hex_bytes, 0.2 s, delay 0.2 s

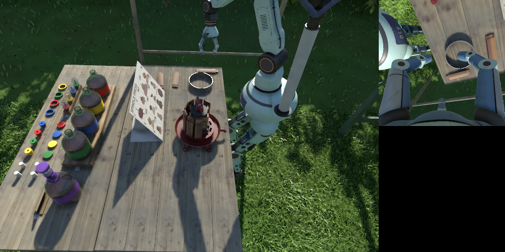R 152 861 1246, 6 94 -33, -58 31 75, 109, tips 0 -31 147, 37 22 147, -98 57 127. Base. Camera 1165, 2 79 61, 100 -3 0

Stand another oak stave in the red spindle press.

8008008008008008003C78008008008008008008008008007BC6B07FC
